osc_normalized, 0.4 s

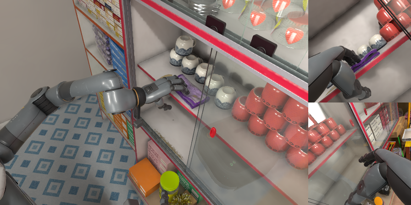R 367 -335 968, 85 21 -48, 15 -98 -15, 96, tips 17 -13 122, 29 106 124, 6 107 125, -18 107 121. L 651 -101 978, 63 -26 -73, -67 29 -68, 66, tips 17 -6 123, 27 -88 124, 6 -88 125, -16 -88 121. Camera 163 -406 1569, 52 44 -73, 64 -77 0

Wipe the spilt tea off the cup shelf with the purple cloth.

[0.000, 0.000, 0.000, 0.000, 0.000, 0.000, -1.00, 0.000, 0.000, 0.000, 0.000, 0.000, 0.000, 0.000, 0.000, 0.000, 0.000, 0.000, 0.000, 0.072, 0.319, -0.005, 0.000, 0.000, 0.000, -0.34, 0.000, 0.000, 0.000, 0.001, 0.014, 0.007, 0.000, 0.006, 0.000, 0.000, 0.000, 0.000]
